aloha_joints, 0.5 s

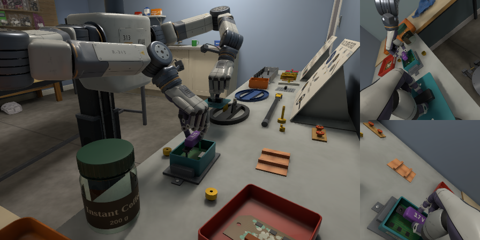R joints 88 61 -96 134 47 -76 79, 468 -199 93, 0 0 -100, 100 0 0, 10, tips 15 31 124, 15 66 125, 6 45 63, -10 43 56, -22 42 51. L joints 113 46 -119 118 -59 40 143, 429 79 123, 0 0 -100, 0 100 0, 9, tips 15 -30 124, 16 -63 125, 7 -45 62, -11 -43 56, -22 -41 51. Torso joints 731. Camera 708 -724 354, -44 82 -35, 88 47 -1
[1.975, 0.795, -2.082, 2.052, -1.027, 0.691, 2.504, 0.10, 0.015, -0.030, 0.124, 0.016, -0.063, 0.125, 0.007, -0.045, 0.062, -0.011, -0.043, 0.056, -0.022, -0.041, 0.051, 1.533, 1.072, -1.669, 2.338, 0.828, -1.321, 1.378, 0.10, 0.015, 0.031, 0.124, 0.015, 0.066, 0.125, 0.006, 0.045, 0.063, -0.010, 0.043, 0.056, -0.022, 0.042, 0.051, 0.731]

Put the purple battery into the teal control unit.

[1.976, 0.795, -2.082, 2.053, -1.027, 0.691, 2.504, 0.00, 0.016, -0.040, 0.121, 0.017, -0.052, 0.122, 0.007, -0.045, 0.062, -0.010, -0.043, 0.056, -0.022, -0.041, 0.051, 1.523, 1.066, -1.709, 2.331, 0.786, -1.296, 1.400, 0.00, 0.016, 0.041, 0.121, 0.017, 0.056, 0.123, 0.006, 0.045, 0.063, -0.011, 0.043, 0.056, -0.022, 0.042, 0.051, 0.731]
